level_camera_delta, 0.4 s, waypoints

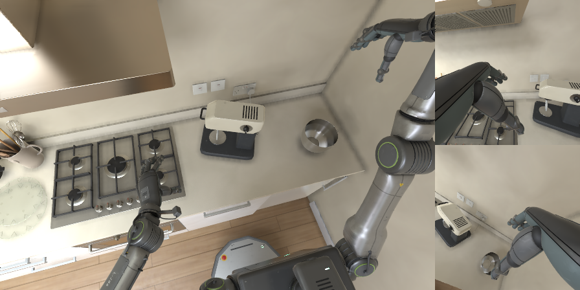R 474 485 535, 0 100 0, -25 0 97, 114, tips 18 -13 147, 25 124 148, 5 125 149, -15 125 145, -33 123 122. L -160 776 264, 30 77 56, 52 36 -77, 114, tips 18 13 147, 25 -124 148, 5 -125 149, -15 -125 145, -33 -123 122. Camera 1303, 2 89 45, 100 -2 0

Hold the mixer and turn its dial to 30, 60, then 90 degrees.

R500500500 L575491482499533501500
